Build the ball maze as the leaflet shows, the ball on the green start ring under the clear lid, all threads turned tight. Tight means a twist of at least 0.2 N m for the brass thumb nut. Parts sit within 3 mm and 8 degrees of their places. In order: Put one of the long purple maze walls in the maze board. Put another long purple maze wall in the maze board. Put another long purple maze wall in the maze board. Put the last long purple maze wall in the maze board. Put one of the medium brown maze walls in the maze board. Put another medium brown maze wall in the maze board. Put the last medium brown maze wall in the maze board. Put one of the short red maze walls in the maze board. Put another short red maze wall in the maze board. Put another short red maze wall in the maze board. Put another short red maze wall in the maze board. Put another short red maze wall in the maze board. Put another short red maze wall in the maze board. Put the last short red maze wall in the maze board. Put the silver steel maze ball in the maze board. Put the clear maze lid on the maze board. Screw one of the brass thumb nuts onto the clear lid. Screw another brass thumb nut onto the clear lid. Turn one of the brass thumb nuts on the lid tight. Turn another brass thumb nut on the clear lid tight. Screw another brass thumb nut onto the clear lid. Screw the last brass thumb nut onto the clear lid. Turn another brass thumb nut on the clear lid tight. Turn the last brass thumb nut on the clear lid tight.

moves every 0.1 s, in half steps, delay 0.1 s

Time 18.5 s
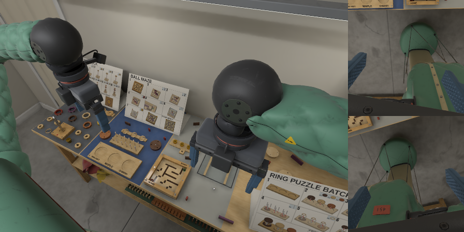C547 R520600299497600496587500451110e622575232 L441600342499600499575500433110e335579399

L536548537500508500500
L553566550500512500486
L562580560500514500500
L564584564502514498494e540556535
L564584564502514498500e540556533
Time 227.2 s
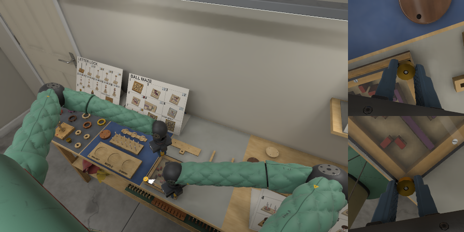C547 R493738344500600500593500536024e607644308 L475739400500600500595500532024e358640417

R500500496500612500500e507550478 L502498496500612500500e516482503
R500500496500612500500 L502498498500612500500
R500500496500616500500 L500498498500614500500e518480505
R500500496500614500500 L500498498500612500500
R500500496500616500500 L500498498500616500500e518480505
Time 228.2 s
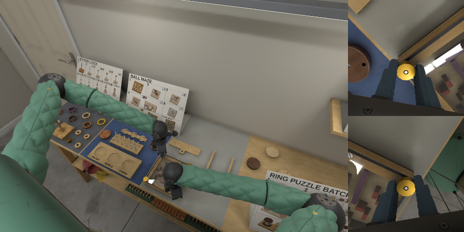C547 R493739344500600500492500400024e608670296 L475739400500600500487500401024e363629419

R500498498500616500500e496552472 L500498498500614500500e520486503
R500498498500612500500 L500498498500610500500
R500498498500614500500 L500498498500614500500e522482503
R500498498500612500500 L500498498500612500500
R500498498502612500500 L500498498500614500500e520482503
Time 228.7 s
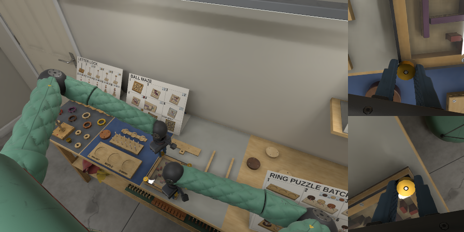C547 R493739343500600500412500453024e605684289 L475739400500600500410500457024e365624419

R500498498502610500500 L500498498500612500500
R500498498502614500500e486552475 L500498498500614500500e522486503
R500498498500612500500 L502498498502612500500
R500498498500612500500 L502498498502612500500e520484503
R500498498500614500500 L502498498500614500500
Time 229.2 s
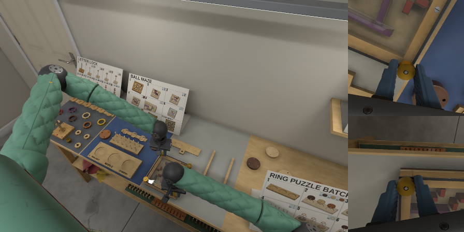C547 R493739343500600500414500550024e601698282 L475739400500600500416500554024e368619419

R500498498500610500500 L502498498500610500500e522488501
R500498498500610500500 L502498498500612500500
R500498498500612500500e468556470 L502498498500612498500e518488501
R500498498500606500511 L502498498500606498511
R500498498500566500500 L502498498500566500500
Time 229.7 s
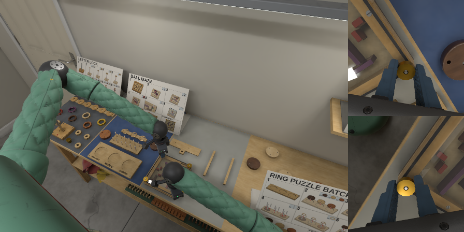C547 R493739344500600500491500600024e593713274 L475739400500600500495500600024e371614420

R500498498500528500500 L502498498500528500500
hold
R500498498500492500500 L500496496500492500500
R500498496500452500500 L498496496500454500500
R500496496500410500500 L498496496500410500500e496514502
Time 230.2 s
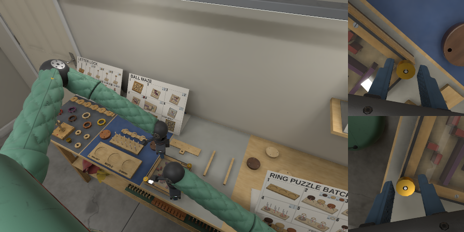C547 R493739344500600500484500599035e593714274 L475739400500600500489500599035e371615420

R500496498500388500500 L500496498500386500500
R500498498500384500500 L502496498502384500500
R500498498500384502500 L500500498502384500500e496526502
R500496496500382502500 L500498496500382500500
R500496496500386502500e526436530 L500496496500386500500e498522502
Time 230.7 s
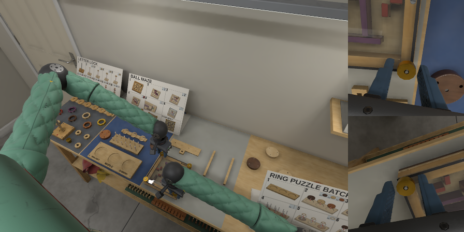C547 R493739344500600500407500537035e601698282 L475739400500600500409500541035e368619419

R500498496500384500500 L498498496500384500500
R500498498500384500500 L500496498500384500500e500524500
R500498498500384502500 L500498498500384500500
R500496498500386502500e516442523 L502496498500386500500e500522500
R500496498500386500500 L500498496500384500500
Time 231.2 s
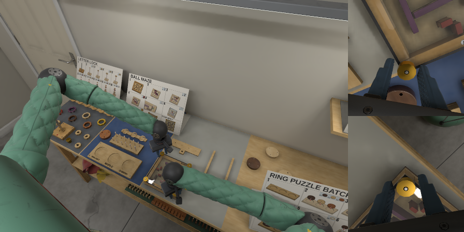C547 R493739343500600500421500439035e606683290 L475739400500600500418500443035e365624419

R500496498500382500500 L500496498500382500500e500524500
R500498498500382502500 L498498498500382500500
R500496498500384502500e509470509 L500496498500384500500e500524500
R500498496500386500500e504446526 L500498496500386500500
R500498496500384500500 L502498496500384500500
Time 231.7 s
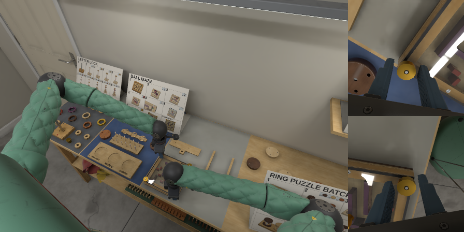C547 R493739343500600500514500401035e608670296 L475739400500600500510500400035e362629419

R500496500500384500500 L500498498500384500500e500528498
R500498498500384500500 L500498498500384500500
R500496498500384500500 L500496498500382500500e500522500
R500500496500384500500 L498500496500384500500
R500496496498382500500 L502494498500384500500e500526498
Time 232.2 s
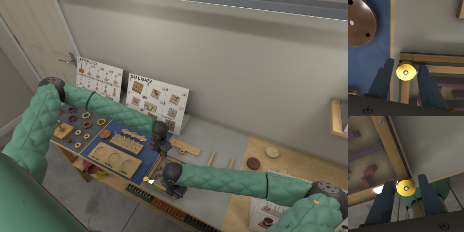C547 R493739343500600500593500462035e608656303 L475739400500600500591500458035e360636418

R502494498500384500500 L502494498500386500500
R500498498500388500500 L500498496500386500500e504524498
R500500496500406500500 L498502496500404500500
R500496498500428500465 L502496498500428500465
R500496498500460500500 L500496498500460500500
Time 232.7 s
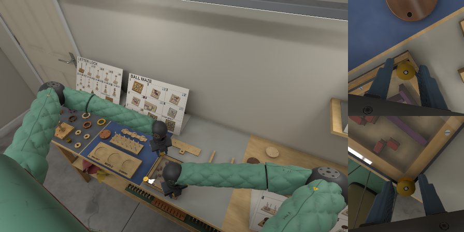C547 R493739344500600500586500551025e606644309 L475739400500600500588500548035e358640417

R500498496500486500500 L500498496
L500498498502498500500
hold
hold
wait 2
R500500496500544500500e503516492 L502498496500544500500e516494505
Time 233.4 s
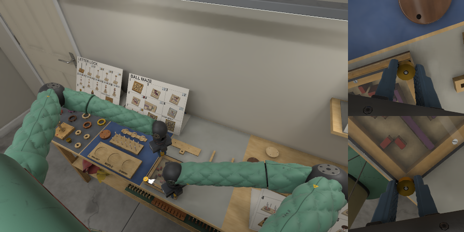C547 R493739344500600500584500554024e606643309 L475739400500600500587500550024e357641417

R500500496500590500500 L502498496500590500500
R500500496500610500500 L502498496500610500500e520482505
R500500496500616500500 L502498496500614500500
R500500496500614500500 L502498496500614500500e520482505
R500498496500614500500 L500498496500614500500
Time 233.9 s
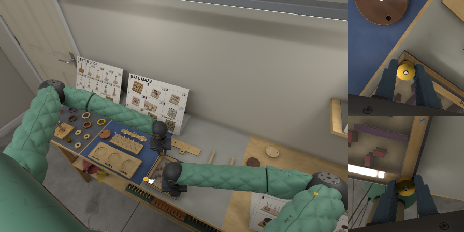C547 R493739344500600500594500467024e608654304 L475739400500600500593500462024e360636418

R500498496500614500500 L500498496500612500500e520482505
R500498496500616500500e502554476 L500498496500614500500
R500498496500614502500 L500498496500612500500
R500498498500614500500e501532482 L500498498500612500500e518484503
R500498498500614500500e498552474 L500498498500612500500
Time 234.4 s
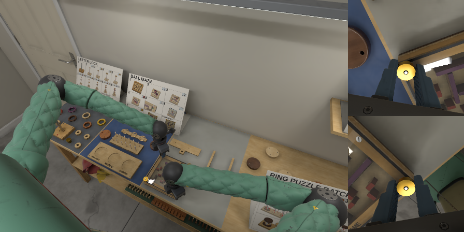C547 R493739344500600500523500403024e608666298 L475739400500600500518500402024e362630419

R500498498500614500500 L500498498500612500500
R500498498500614500500e498544478 L500496498500612500500e520486503
R500498498500614500500e492552473 L500496498500614500500
R500498498500612500500 L500496498500612500500
R500498498502614500500 L500496498500614500500e518484503
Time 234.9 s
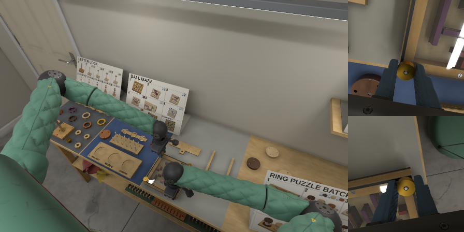C547 R493739343500600500438500422024e606681291 L475739400500600500434500425024e365625419

R500498498502614500500 L500496498500614500500
R500498498500614500500 L500496498502614500500e520482503
R500498498500612500500 L500496498502612500500
R500498498500614500500 L500496498500612500500
R500498498500612500500e480552477 L502496498500610500500e520486501
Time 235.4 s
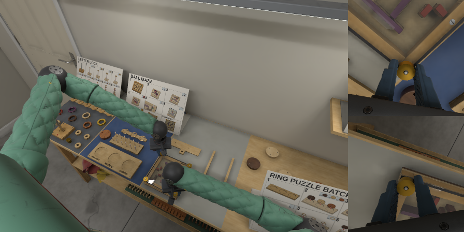C547 R493739343500600500401500512024e602696283 L475739400500600500401500517024e367620419

R500498498500610500500 L502496498500612500500
R500498498500610500500 L502496498502612500500e522488501
R500498498500614500500 L502496498500614500500e522488501
R500498498500614500500 L502496498500614500500
R500498498500606498511 L502496498500606500511e516486503
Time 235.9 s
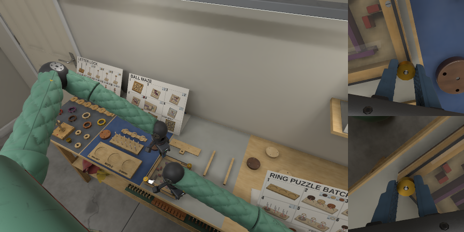C547 R493739343500600500466500594024e595711276 L475739400499600500470500595024e371615419

R500498498500568500500 L502496498500568498500
R500498498500526500500 L502496498500526498500
hold
R500498498500492500500 L500498498500492500500
R500498498500456500500 L498498498500456500500
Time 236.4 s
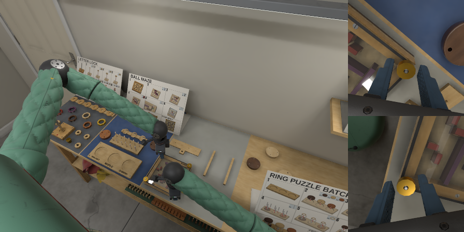C547 R493739344500600500494500600035e592714274 L475739400500600500498500600035e371614420

R500498496500414500500 L498496496500416500500e504516500
R500498498500392500500 L500496496500392500500
R500498498500390500500 L502496496500388500500
R500496498500388500500 L500498498500386502500e500526502
R500496496500388502500 L498498498500390502500
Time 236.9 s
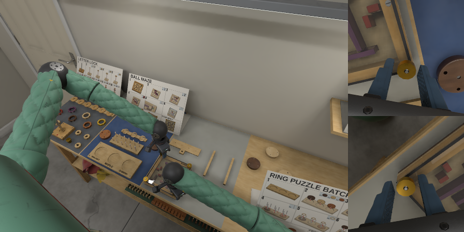C547 R493739344501600500425500567035e599701281 L475739400500600500428500570035e369618419

R500496496500388502500e526436526 L500496498502390500500e500520502
R500498496500390500500 L500498496502390500500
R500496498500390500500 L500498496500388500500e496520502
R500498498500390500500 L500498498500388500500
R500496498500388502500 L500496498500388500500e500522500
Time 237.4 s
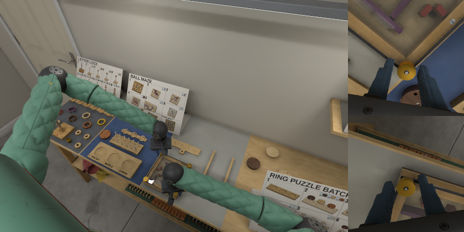C547 R493739344501600500407501464035e605686288 L475739400500600500405500468035e366622419

R500498496500386502500 L500498496500388500500
R500496498500390500500 L500496498500390500500e496524500
R500496498500388500500 L500496498500388500500
R500498498500388500500 L500498498500386500500e500522502
R500498498500390500500 L500498496500390500500
